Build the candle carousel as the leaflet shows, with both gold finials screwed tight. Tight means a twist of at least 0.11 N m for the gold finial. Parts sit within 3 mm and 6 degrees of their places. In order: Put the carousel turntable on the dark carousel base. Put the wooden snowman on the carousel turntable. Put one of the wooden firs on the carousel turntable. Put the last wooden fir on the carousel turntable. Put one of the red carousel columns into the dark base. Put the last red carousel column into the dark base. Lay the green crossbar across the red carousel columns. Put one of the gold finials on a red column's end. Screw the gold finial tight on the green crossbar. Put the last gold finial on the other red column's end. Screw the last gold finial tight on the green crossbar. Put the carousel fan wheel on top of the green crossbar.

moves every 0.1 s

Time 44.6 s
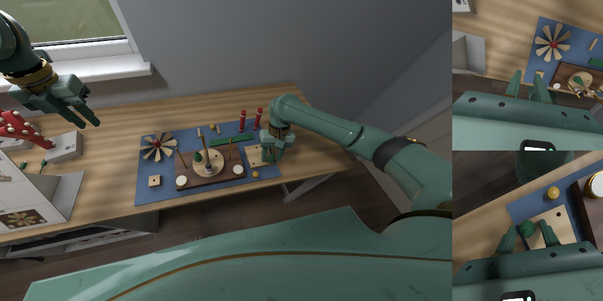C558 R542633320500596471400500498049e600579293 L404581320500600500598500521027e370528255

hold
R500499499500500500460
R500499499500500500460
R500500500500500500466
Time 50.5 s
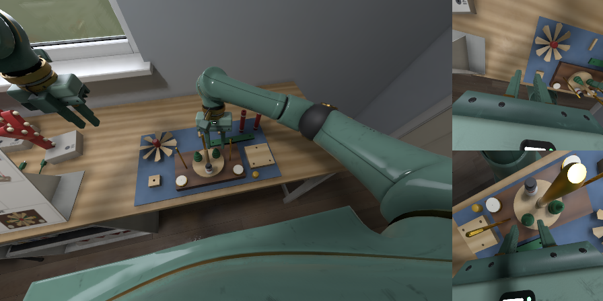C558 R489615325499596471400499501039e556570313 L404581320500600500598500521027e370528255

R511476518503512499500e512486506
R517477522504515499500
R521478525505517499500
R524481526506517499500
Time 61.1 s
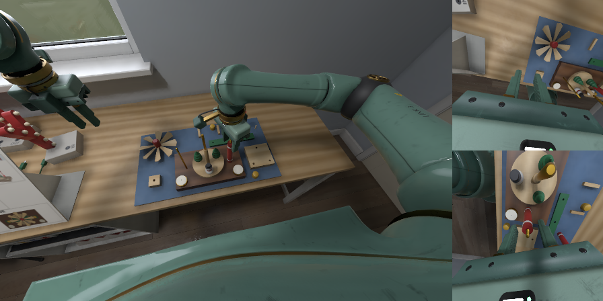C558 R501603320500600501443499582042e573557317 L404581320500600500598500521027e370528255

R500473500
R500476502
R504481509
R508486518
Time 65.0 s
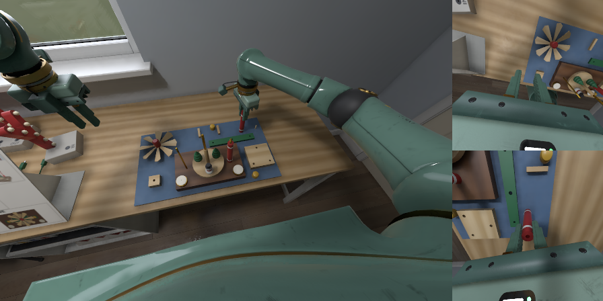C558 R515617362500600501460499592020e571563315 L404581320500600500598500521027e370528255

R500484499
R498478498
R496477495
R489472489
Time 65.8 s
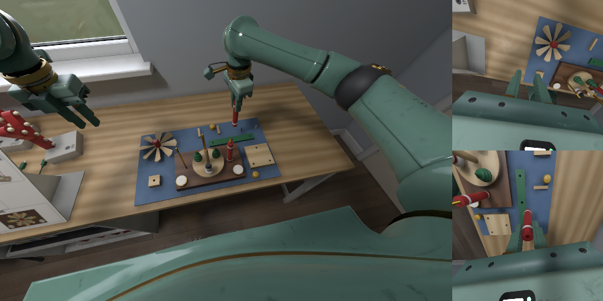C558 R505595353500600502460498592020e569551319 L404581320500600500598500521027e370528255

R467469469
R466471469
R464472468
R464475467
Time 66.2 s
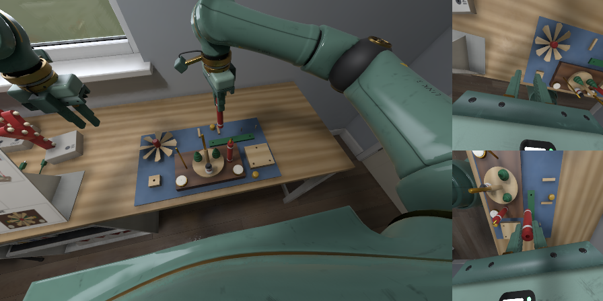C558 R491583340501600502460499592020e560540321 L404581320500600500598500521027e370528255

R464477466
R464479466
R463480465e466483496
R464482465e465485494
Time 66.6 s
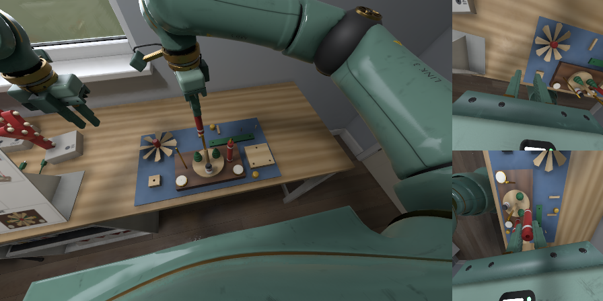C558 R475574325501600502460499592020e546531321 L404581320500600500598500521027e370528255

R465484466
R471488471
R477492476
R485497484
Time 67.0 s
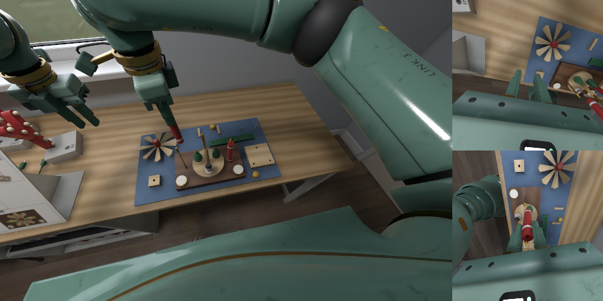C558 R463569313501600501460499592020e534525317 L404581320500600500598500521027e370528255

R491501491
R497505496
R500507498
hold
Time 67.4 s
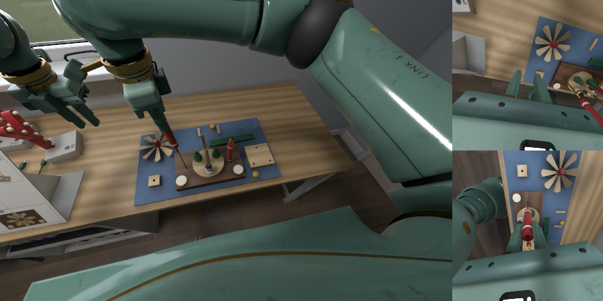C558 R460570310500600501460499592020e531526316 L404581320500600500598500521027e370528255

R500501500
hold
hold
hold
R500503499
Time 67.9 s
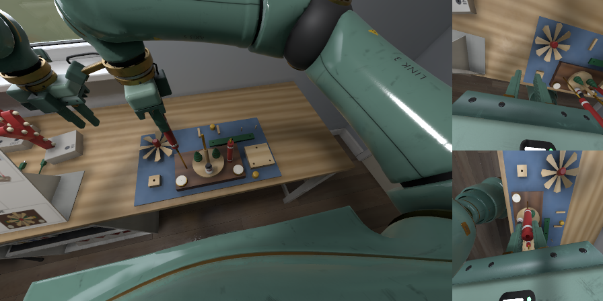C558 R460571310500600501460499592020e531526316 L404581320500600500598500521027e370528255

R500506499
R500507500
R500506500
R500505500
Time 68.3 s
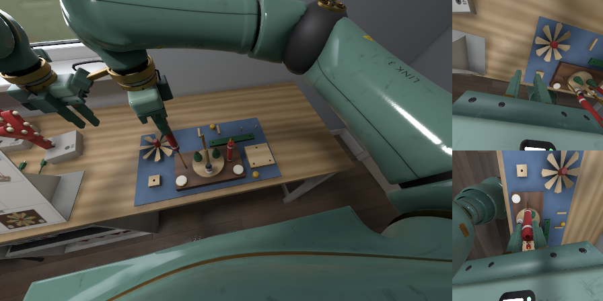C558 R460574310500600501460499592020e531528317 L404581320500600500598500521027e370528255

R500504499
hold
hold
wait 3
R501507500
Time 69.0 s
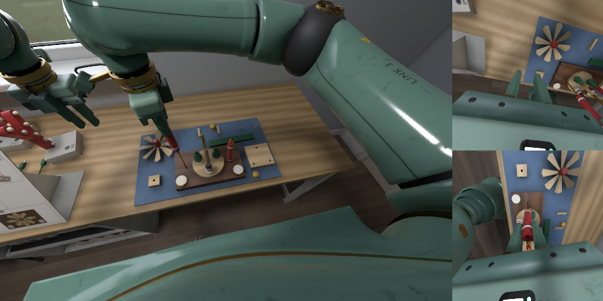C558 R460575310500600501460499592020e531529317 L404581320500600500598500521027e370528255

R501515500
R500523500
R500527499e500524500
R501530499
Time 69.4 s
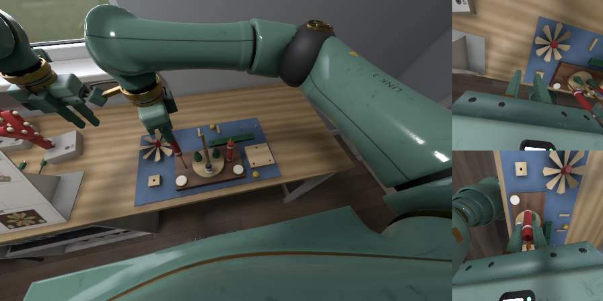C558 R460584311500600501460499592020e531536317 L404581320500600500598500521027e370528255

R501531499
R500530500
R500530500
R500529499
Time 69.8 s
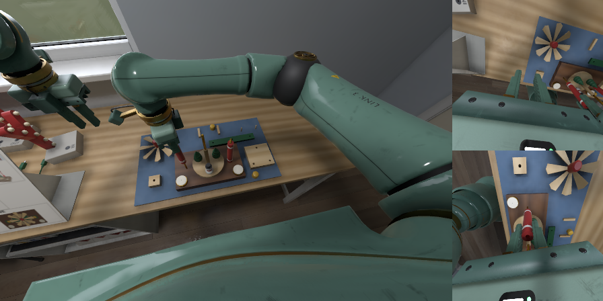C558 R460596311500600501460499592020e532547316 L404581320500600500598500521027e370528255

R501529499
R501524500
R500519500
R500512499
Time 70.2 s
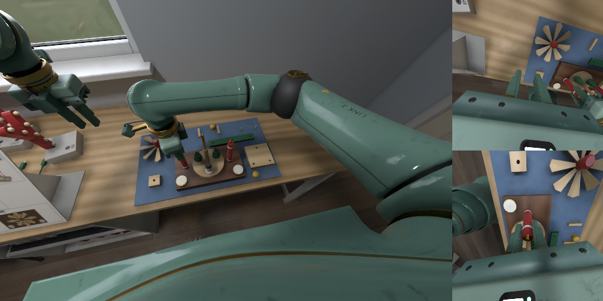C558 R460608311500600501460499592020e532554315 L404581320500600500598500521027e370528255

R500507499
hold
hold
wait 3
R501500500500500500516
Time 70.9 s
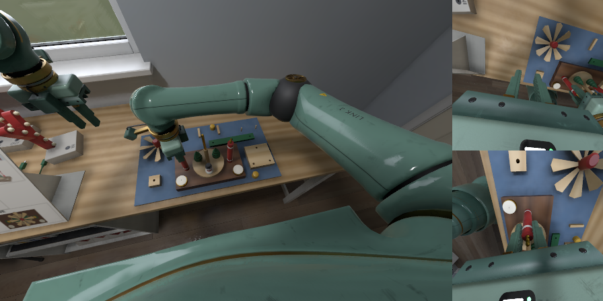C558 R460610311500600501460499592020e532555315 L404581320500600500598500521027e370528255

hold
hold
hold
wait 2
R500494499500500500508
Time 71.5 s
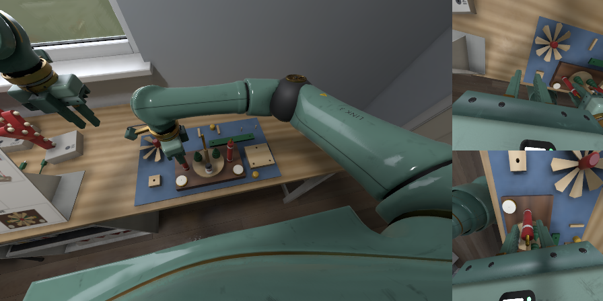C558 R460610311500600501460499592036e532555315 L404581320500600500598500521027e370528255

R500488499
R500480500e499490502
R500474500
R500473500
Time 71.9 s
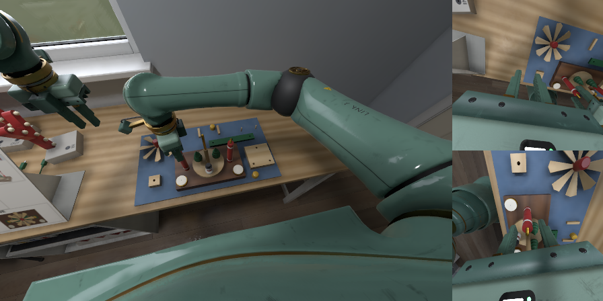C558 R460602311500600501460499592044e532551316 L404581320500600500598500521027e370528255

R501476501
R504481507
R509486516
R518491526
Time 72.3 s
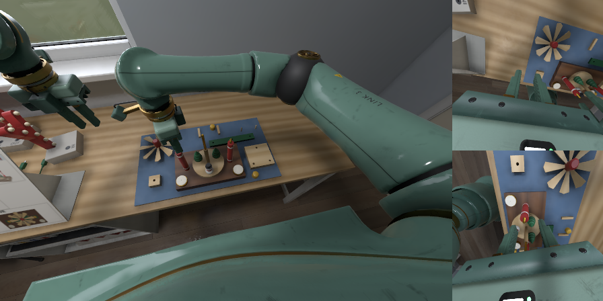C558 R462594314500600501460499592044e534545318 L404581320500600500598500521027e370528255

R525495534
R530500536
R533506535
R535514532
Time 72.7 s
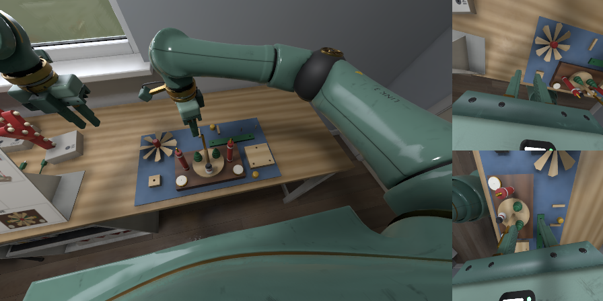C558 R473594329500600501460499592044e545546320 L404581320500600500598500521027e370528255

R536520529500501500500e530519501
R536523525500507500500e530520499
R535525521500513500500e529518497
R535527518501513500500
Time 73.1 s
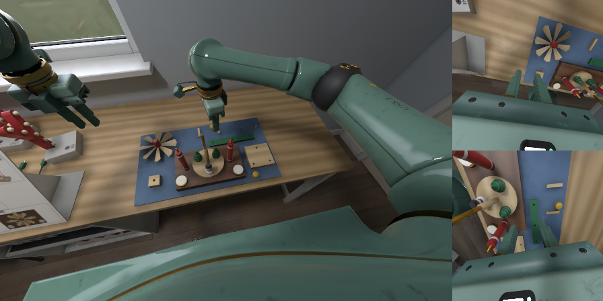C558 R488603340500600500469500595044e558553319 L404581320500600500598500521027e370528255

R536529516501510500500
R537531515500506500500
R537532515
R535533514
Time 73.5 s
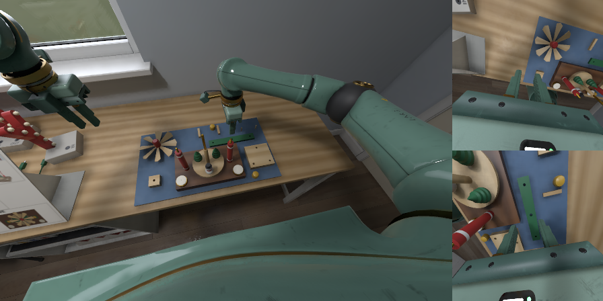C558 R504617347500600500478500598044e570561316 L404581320500600500598500521027e370528255

R530532512
R521528508501500499500
R511523504
R504516501
